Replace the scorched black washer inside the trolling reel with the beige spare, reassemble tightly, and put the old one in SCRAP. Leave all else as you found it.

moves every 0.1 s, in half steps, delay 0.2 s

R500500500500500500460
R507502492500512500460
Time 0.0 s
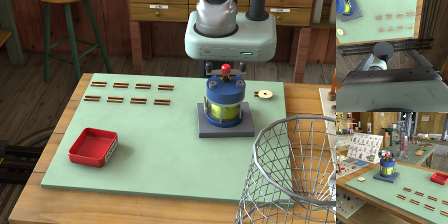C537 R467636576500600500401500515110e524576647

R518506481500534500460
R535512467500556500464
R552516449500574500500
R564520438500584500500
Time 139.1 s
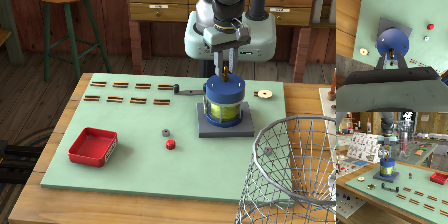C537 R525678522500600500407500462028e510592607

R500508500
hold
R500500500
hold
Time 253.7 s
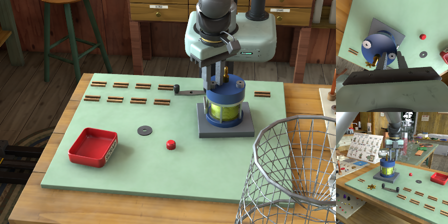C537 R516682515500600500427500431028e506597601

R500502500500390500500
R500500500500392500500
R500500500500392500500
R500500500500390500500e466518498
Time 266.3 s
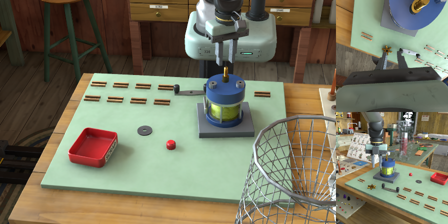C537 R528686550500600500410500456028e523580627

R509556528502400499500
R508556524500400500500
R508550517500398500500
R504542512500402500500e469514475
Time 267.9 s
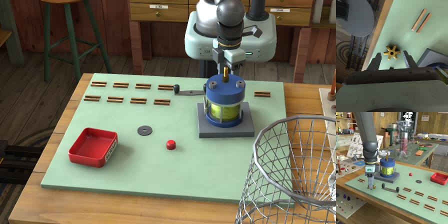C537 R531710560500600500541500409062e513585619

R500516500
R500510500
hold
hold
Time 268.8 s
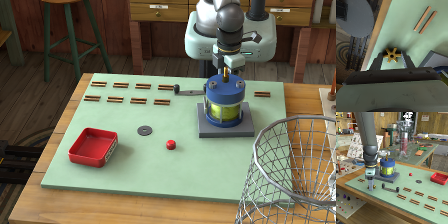C537 R531714560500600500540500408052e512587616

R500490500
R500476500
R499456498500494500500
R499438496500486500500
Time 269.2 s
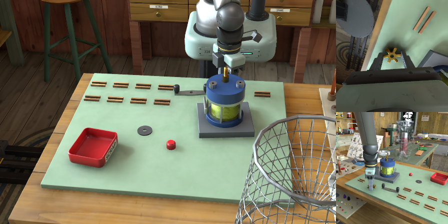C537 R531712560500600500540500408052e512586616

R499424488500478500500
R497418480500470500500
R495416469500466500500
R493418458500464500500
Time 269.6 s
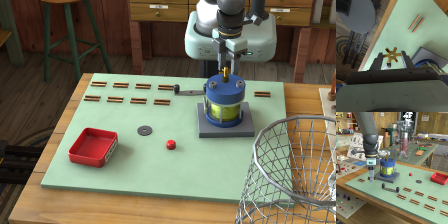C537 R531698558500600500552500414052e515582625

R491426447500464500500
R489434438500464500500
R489442431500464500500
R488450424500464500500
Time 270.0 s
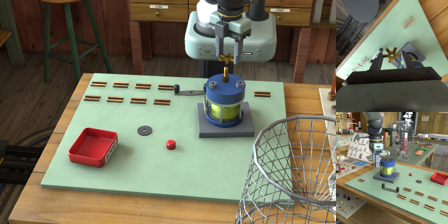C537 R529680548500600500573500432052e515581628

R486462421500464500500
R486472421500464500500
R489484431498468501500
R491498452498474501500
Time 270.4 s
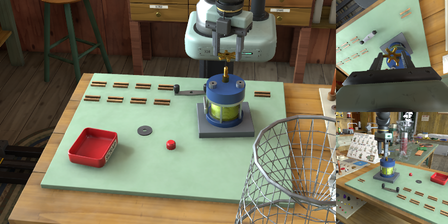C537 R526670531500600501589500454052e508586618

R495504474500484500500
R497504490499494498500
hold
hold
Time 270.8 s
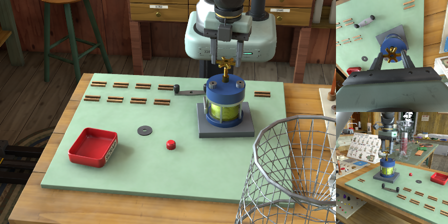C537 R525669522500600501595500470052e504593608

hold
R500504500500484500500
R501510502500472500500
R500514500500480500500
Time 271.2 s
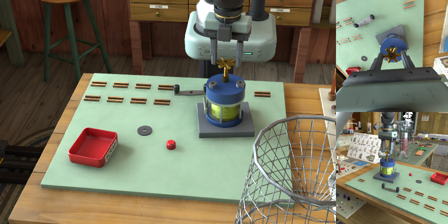C537 R525670522500600500596500471052e504593608

R500516500
R500522500
R500528500
R500524500
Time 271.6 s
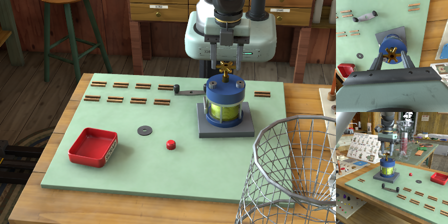C537 R525674522500600500599500483052e503594607

R500514500
hold
hold
R500502500500544500500
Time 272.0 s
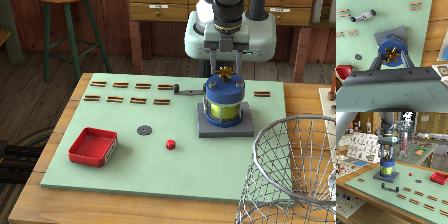C537 R525677522500600500599500483052e502595606

R500502500500588500500
R500504500500604500500
R500502500500606500500
R500502500500606500500
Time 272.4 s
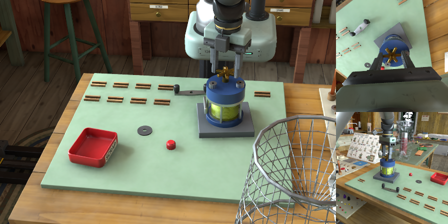C537 R525677522500600500583500444052e505593607

R500502500500606500500
R498502501500604500500
R498502501500606500500
R498502501500606500500
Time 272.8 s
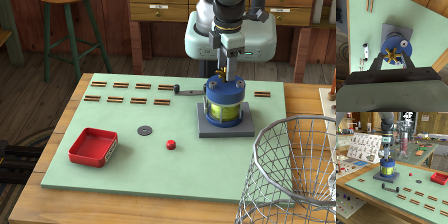C537 R525677522500600500507500400052e513591607

R498502501500606500500
R498502501500606500500
R500502503500606500500
R500502503500606500500
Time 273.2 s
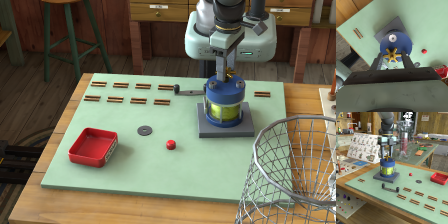C537 R525677522500600500441500419052e517590607

R500502503500604500500e513498500
R500502503500604500500
R500502503500606500500
R500502503500606500500
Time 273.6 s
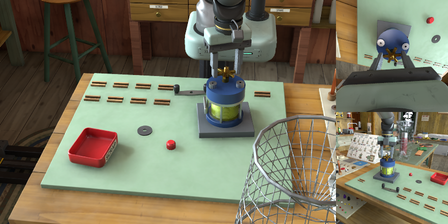C537 R525677522500600500400500497052e522589607

R500502503500606500500
R501502502500606500500
R501502502500606500500
R501502502500604500500
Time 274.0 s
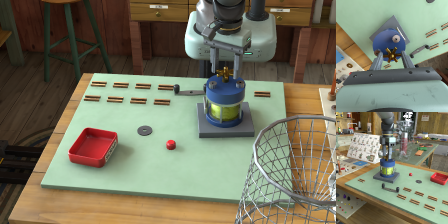C537 R525677522500600500422500562052e525589607

R501502502500604500500
R501502502500606500500
R501502502500606500500
R501502502500606500500
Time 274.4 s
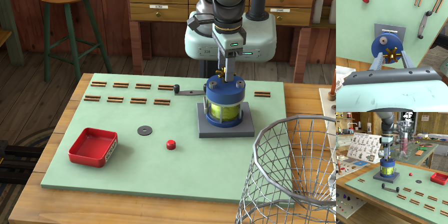C537 R525677522500600500491500600052e529589607

R501502502500604500500
R501502502500606500500
R501502502500598500500
R501502502500560500500
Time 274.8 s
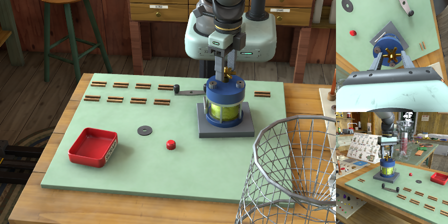C537 R525677522500600500565500576052e533589607

R500500500500522500500
hold
hold
R500502500500498500510
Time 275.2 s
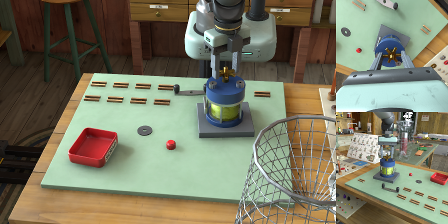C537 R525677522500600500589500546052e536590607

R500502500500498500508
hold
hold
R500500500500492500500
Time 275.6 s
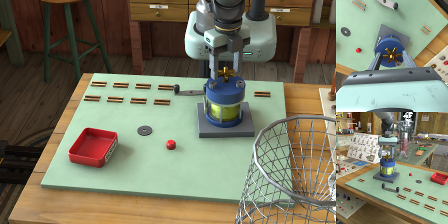C537 R525677522500600500588500547060e536590607

R502500499500452500500
R502498499498408501500
R499498498498390501500
R498500501500388500500
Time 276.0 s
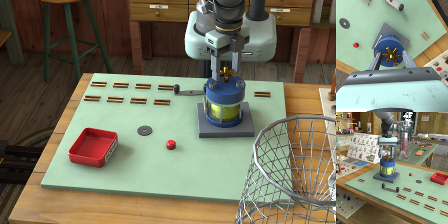C537 R525678522500600500574500568060e535590607

R500500500502386499500
R500500500500386500500
R500500500500384500500
R500500500500386500500e473500500
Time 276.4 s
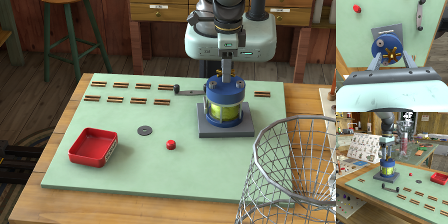C537 R525677522500600500496500600060e531589607

R500500500500386500500
R500500500501386502500
R500500500501386502500
R500500500500386500500
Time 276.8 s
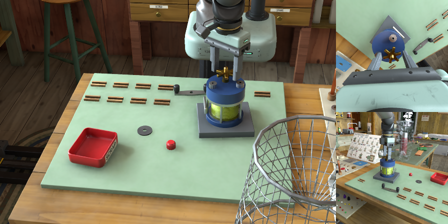C537 R525677522500600500421500561060e526589608

R500500500500386500500
R500502500500386500500
R500502500500386500500
R500500500500386500500
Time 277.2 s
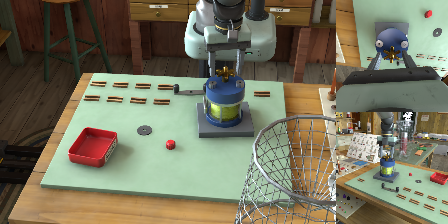C537 R525677522500600500405500468060e520590607

R500500500500386500500
R500500500500386500500
R500500500500386500500
R500500500500384500500e469508498
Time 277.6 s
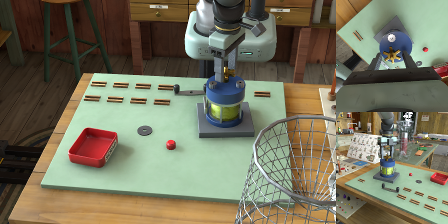C537 R525677522500600500453500412060e517590607

R500500500501386502500
R500500500500386500500
R502500499500386500500
R498500501500394500500
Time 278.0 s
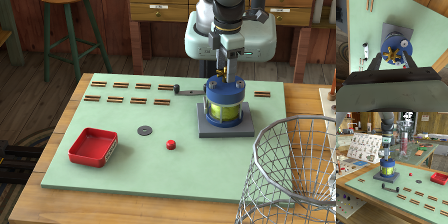C537 R525677522500600500538500407060e510592607

R500500500500434500500
R500500500500478500500
hold
hold
